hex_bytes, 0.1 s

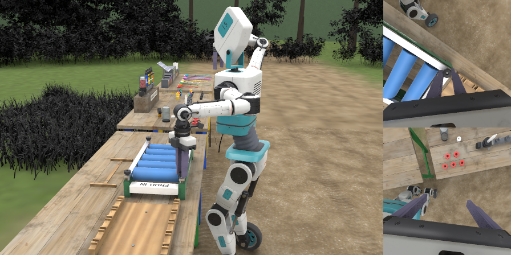R 191 295 2404, 0 100 0, 41 0 91, 128. L -32 600 1307, 0 100 0, 61 0 -79, 25. Base. Camera 721, 0 29 96, 100 -1 0

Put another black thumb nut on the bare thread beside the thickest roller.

800800800800800800000800800800801800809B5B800800800
